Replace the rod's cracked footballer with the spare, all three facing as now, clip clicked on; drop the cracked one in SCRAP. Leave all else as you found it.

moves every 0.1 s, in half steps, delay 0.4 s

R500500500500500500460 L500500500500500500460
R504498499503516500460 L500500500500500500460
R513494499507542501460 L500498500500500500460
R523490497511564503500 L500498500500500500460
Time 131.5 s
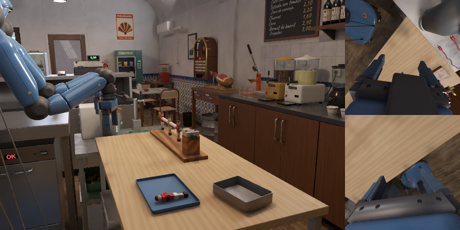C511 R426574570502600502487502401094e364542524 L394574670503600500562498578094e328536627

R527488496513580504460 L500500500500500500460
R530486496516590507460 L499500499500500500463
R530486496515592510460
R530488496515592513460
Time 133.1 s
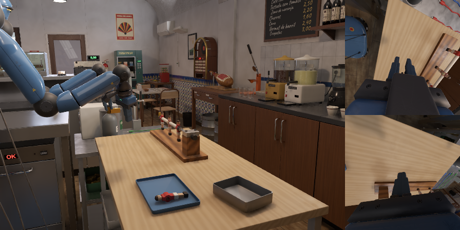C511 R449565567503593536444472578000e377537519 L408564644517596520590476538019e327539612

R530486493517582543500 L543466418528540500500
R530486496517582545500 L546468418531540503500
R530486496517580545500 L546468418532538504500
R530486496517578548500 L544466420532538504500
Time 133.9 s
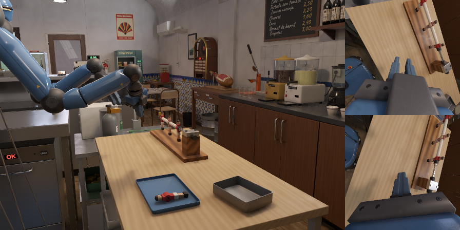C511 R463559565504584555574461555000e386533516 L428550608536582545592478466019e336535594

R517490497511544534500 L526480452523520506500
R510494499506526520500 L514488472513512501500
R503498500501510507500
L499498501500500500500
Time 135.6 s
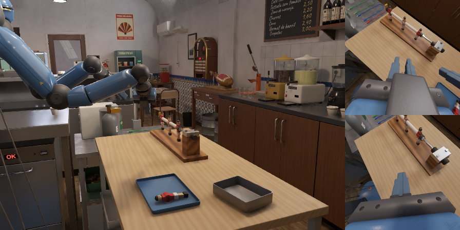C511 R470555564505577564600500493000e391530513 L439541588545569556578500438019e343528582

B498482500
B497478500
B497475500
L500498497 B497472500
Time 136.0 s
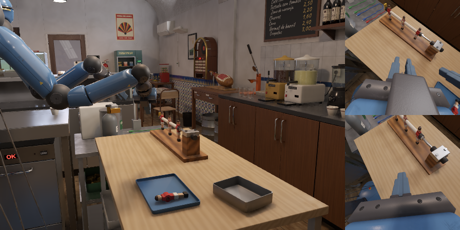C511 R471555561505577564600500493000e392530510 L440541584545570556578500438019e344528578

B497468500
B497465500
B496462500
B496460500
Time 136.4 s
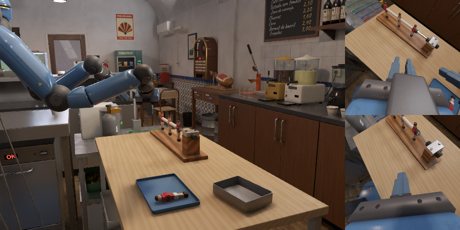C511 R475555550505577564600500493000e396530499 L444541574545569556578500438019e348528567

B496457500
B495455500
B495453500
B495451500
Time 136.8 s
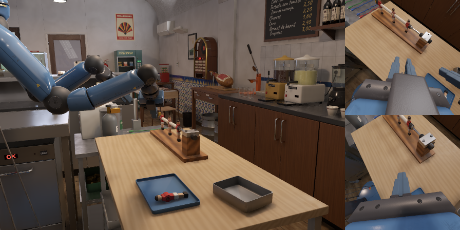C511 R481555534505577564600500493000e402530483 L450541558545569556578500438019e354528551

B495449500
B494447500
B494446500
B495446500
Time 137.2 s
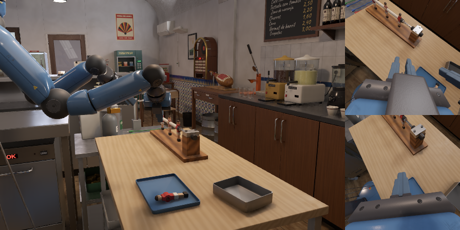C511 R488555514505577564600500493000e409530464 L457541538545569556578500438019e361528532

B495446500
B494445500
B494445500
B495446500
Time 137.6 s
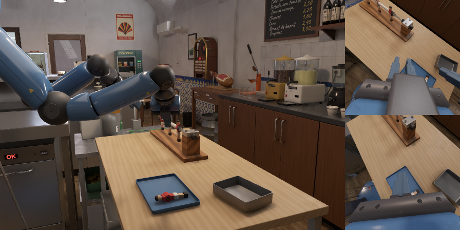C511 R497555491505577564600500493000e417530441 L466541515545569556578500438019e369528509

B495447500
B494447500
B494448500
B495450500
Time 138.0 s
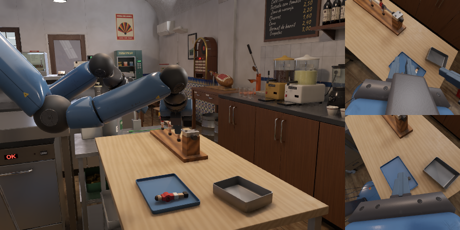C511 R505555468505577564600500493000e426530418 L474541492545569556578500438019e378528486

B495452500
B495453500
B496456501
B496458500
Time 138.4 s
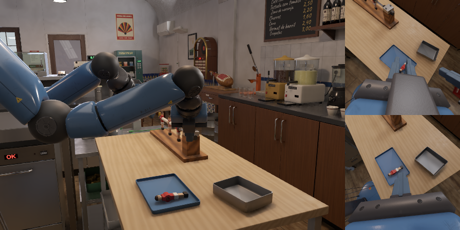C511 R513555446505576564600500493000e434530396 L482541470545569556578500438019e386528464

B496461500
B496464500
B496467500
B497470500
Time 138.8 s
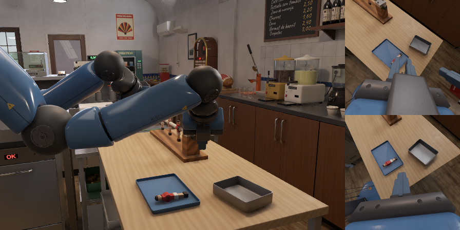C511 R520555427505576564600500493000e441530377 L489541451545569556578500438019e393528445

B497473500
B498477500
B498480500
B499484500
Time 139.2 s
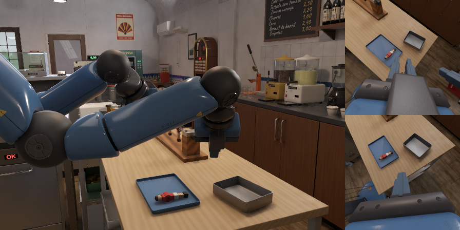C511 R525555413505576564600500493000e446530363 L494541436545569556578500438019e398528431

B499488500
B499492500
hold
B500498501
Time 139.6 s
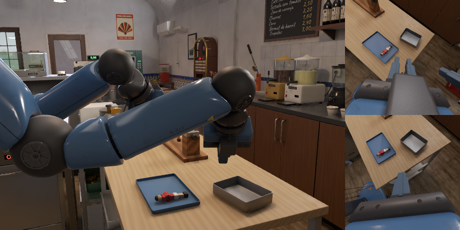C511 R528555404505576564600500493000e449530354 L497541428545569556578500438019e401528422

B500497502
B501494504
B501491507
B502488510
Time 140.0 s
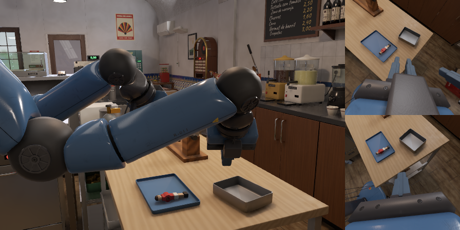C511 R529555402505576564600500493000e450530352 L498541426545569557578500438019e402528420

B502485512
B503481514
B504478516
B504476518
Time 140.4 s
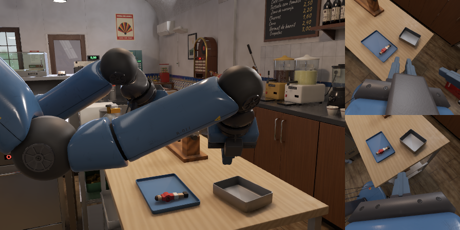C511 R530555403503577564600500495000e452530351 L499541426544569557580500440019e403528418

B504474520
B505471523
B506468525
B506466527
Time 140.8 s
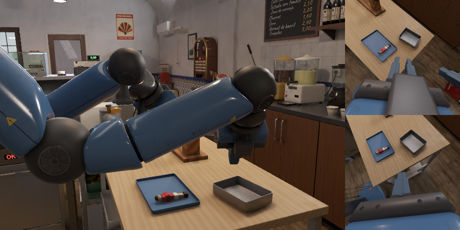C511 R535555404500577564600500500000e459530348 L502541425541569559583500444019e407528412

B506463529
B507460531
B507458532
B508456534
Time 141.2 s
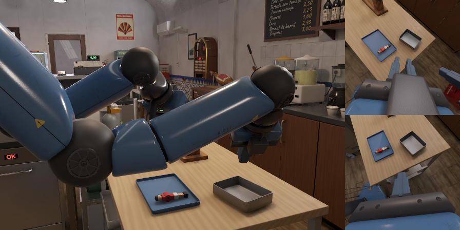C511 R541555406495577564600500508000e470530345 L507541425536569562587500450019e413528405

B508454536
B509452538
B509450539
B510447541
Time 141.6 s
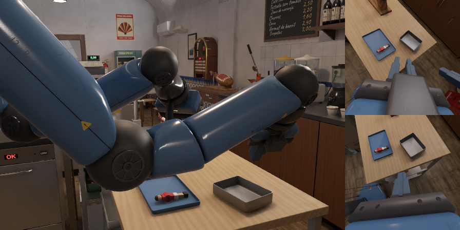C511 R549555410489577563598500518000e485530341 L513541425530569566591500459019e421528395

B510446542
B510445543
B511443544
B511441545
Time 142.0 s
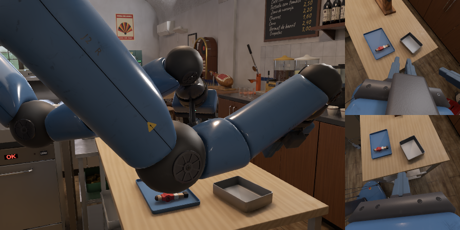C511 R558555415481577561596500529000e503530339 L521541426521569569596500471019e433528385

B511440546
B511440547
B512439548
B512438549
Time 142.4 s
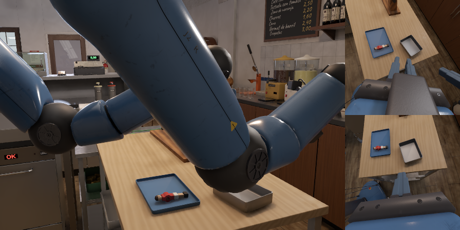C511 R568555422473577558591500542000e524530340 L529541428512569571599500484019e448528376

B512437549
B513436549
B513436550
B512436550
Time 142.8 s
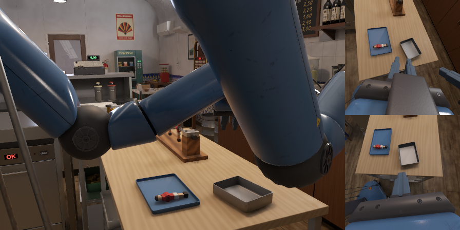C511 R577555432464577554583500555000e545530344 L538541431501569572600500499019e466528368

B512436550
B513436550
B513436550
B512436550
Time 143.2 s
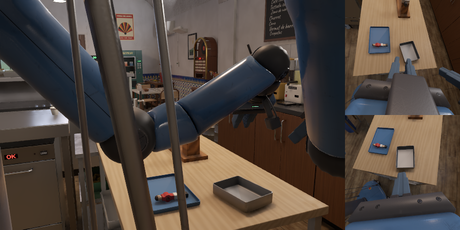C511 R585555443456576547574500568000e567530351 L547541437490569571599500514019e485528363

B512437549
B512438549
B512438548
B511439548
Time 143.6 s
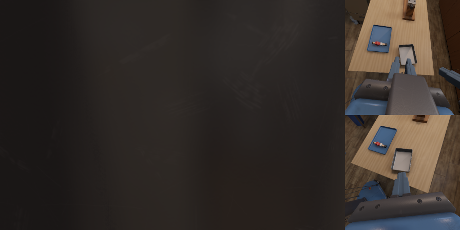C511 R591555455450577540562500578000e588530362 L554541443479569569596500530019e505528360

B511440547
B511441546
B511442544
B511444543
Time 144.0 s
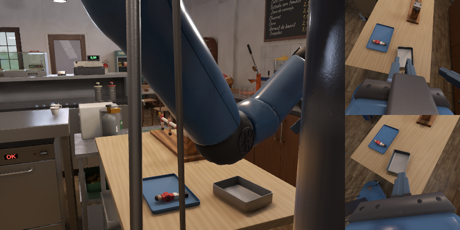C511 R595555468444577532550500587000e606530375 L560541450469569565590500544019e524528361

B510446543
B510447542
B509449540
B509451538
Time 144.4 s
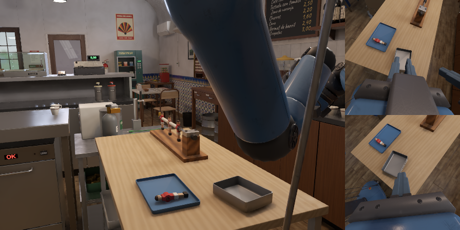C511 R598555480440576524537500593000e621530390 L566541458460569560583500556019e542528364

B508453536
B508455535
B508457534
B507459532
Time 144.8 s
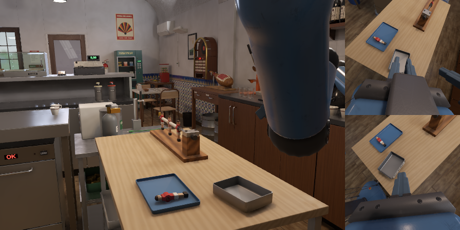C511 R597555491438577516525500597000e633530404 L568541465453569554575500566019e557528369

B506462529
B506464527
B506467525
B505470524
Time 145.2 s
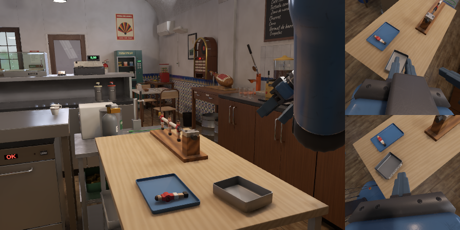C511 R597555501436576510515500599000e641530418 L571541471447569549568500573019e569528375

B504473522
B504475519
B504478517
B503481515
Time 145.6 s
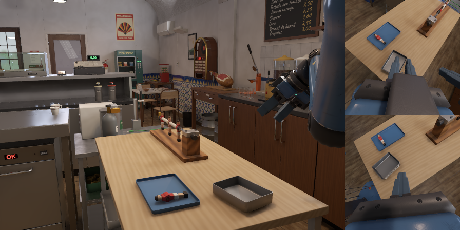C511 R596555508436576504507500600000e646530429 L572541476443569544562500579019e578528380

B502483513
B502486510
B502490508
B501493506
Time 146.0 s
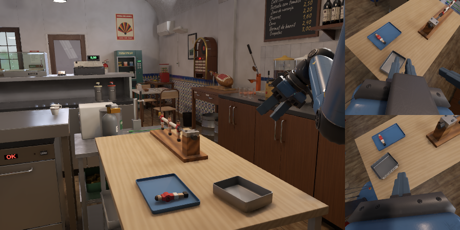C511 R594555512436576501501500600000e649530436 L572541480441569541557500582019e584528384

B501496503
hold
hold
hold
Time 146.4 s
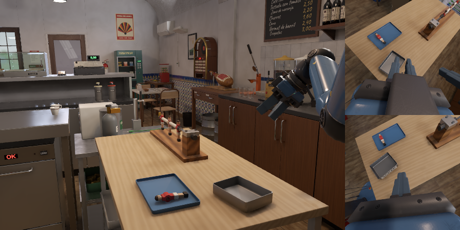C511 R594555515436576499499500600000e650530440 L573541482440569540555500583019e587528386

hold
hold
hold
B500499501
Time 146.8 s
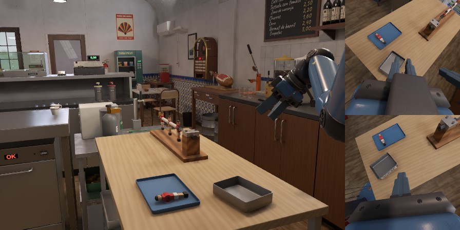C511 R593555515436577499499500600000e650530440 L572541482440569540555500583019e587528386

B500496503
B500492505
B500488507
B500485509
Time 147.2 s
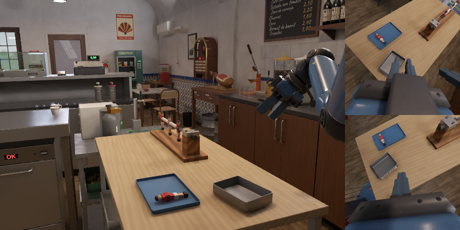C511 R593555515436577499498500600000e650530440 L572541482440569540555500584019e587528386

B500481512
B500477514
B501474517
B501471519
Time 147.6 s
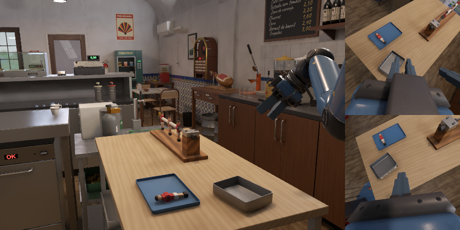C511 R593555516436577498496500600000e652530443 L573541483439569538553500585019e590528388

B501468521
B501465522
B501462524
B501460526
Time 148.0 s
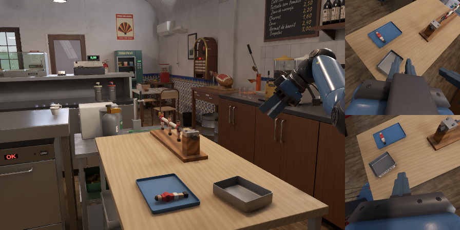C511 R594555520436577494491500600000e657530450 L576541486437569535549500587019e597528392

B501457528
B501454529
B501452531
B501450532
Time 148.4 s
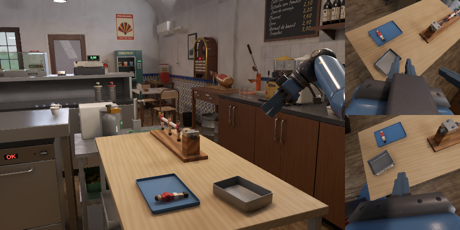C511 R595555527437577490484500599000e663530461 L579541491435569530542500591019e608528399

B502448533
B502447534
B502446536
B502444536
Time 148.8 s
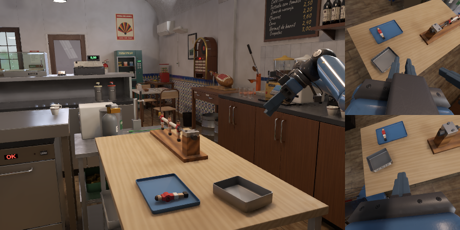C511 R596555534438577484474500597000e669530476 L583541497432569524533500594019e621528408

B502443537
B502442537
B502442537
B502441537
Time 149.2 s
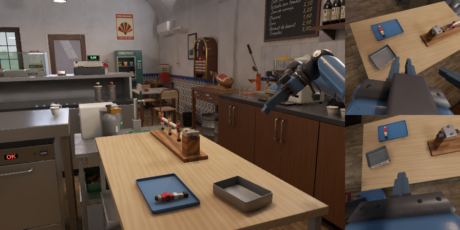C511 R595555543440577477464500593000e675530493 L587541505430569516523500597019e634528421

B502441538
B502441538
B502442537
B502443537
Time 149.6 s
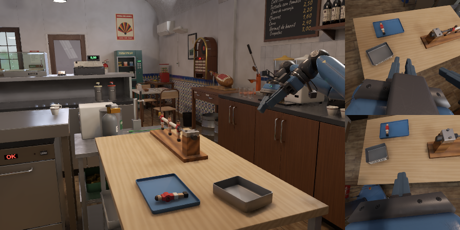C511 R594555553443577470453500588000e678530513 L590541514428569508511500599019e646528436

B502444537
B502445536
B502446534
B502447534
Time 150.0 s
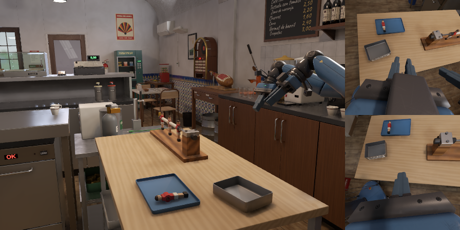C511 R591555562447576464443500582000e680530532 L592541523428569500500500600019e657528452

B501449533
B501451531
B501453530
B502455529
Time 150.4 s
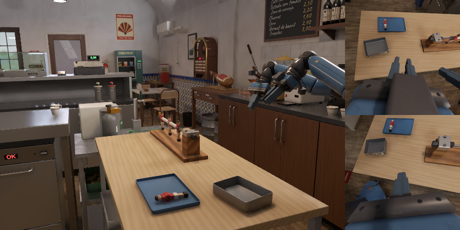C511 R587555571451577458435500576000e679530550 L593541532428569492489500599019e665528468

B501458527
B501461525
B501464524
B501467522
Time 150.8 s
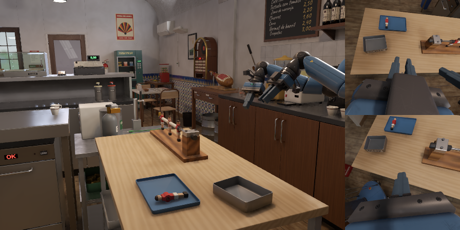C511 R584555578455576453428500569000e677530566 L593541540430569485479500598019e671528483

B500469519
B500472517
B500476515
B500480513
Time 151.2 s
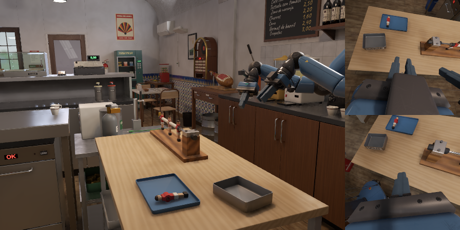C511 R580555583459576450423500563000e674530578 L592541545431569480472500596019e674528494

B500483511
B500487509
B500490507
B500494504
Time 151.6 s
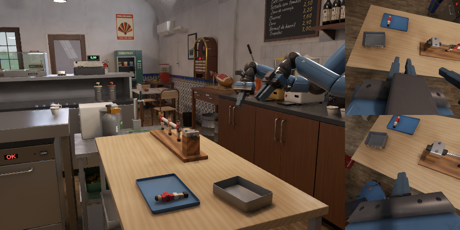C511 R578555586461576448420500560000e672530586 L591541550432569476467500595019e676528503

hold
hold
hold
hold
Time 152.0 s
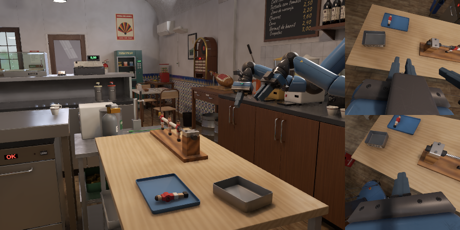C511 R577555587463576448418500558000e671530589 L591541551433569475465500594019e676528506

hold
hold
hold
B501499500
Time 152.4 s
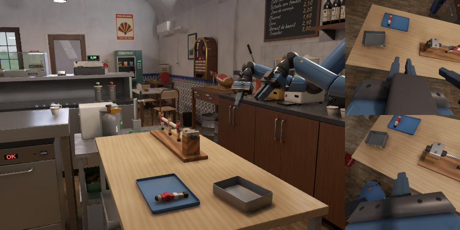C511 R577555587463577448419500558000e671530589 L591541550432569475465500594019e676528506

B503496500
B506492500
B509489500
B511486500
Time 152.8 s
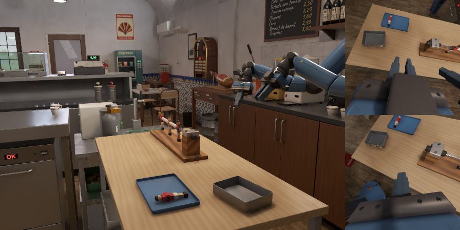C511 R577555587463577448419500558000e671530589 L591541551432569475465500594019e676528506

B513483500
B515480500
B517477500
B520474500
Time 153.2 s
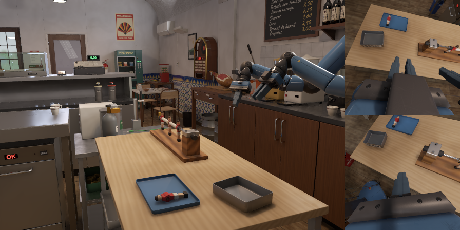C511 R574555592463577448419500558000e667530594 L588541555432569475465500594019e673528511

B522472500
B523469500
B525467500
B527464500
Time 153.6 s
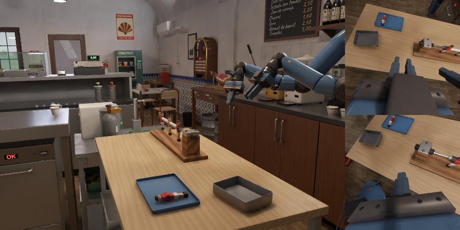C511 R567555603463577448419500558000e661530605 L581541566432569475465500594019e667528522

B529463499
B530461500
B531459500
B532458500
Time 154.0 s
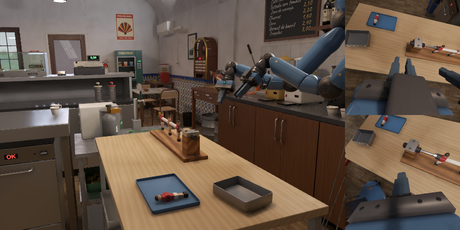C511 R557555618463577448419500558000e651530620 L571541582432569475465500594019e657528537

B533457500
B533456500
B534455500
B535454499
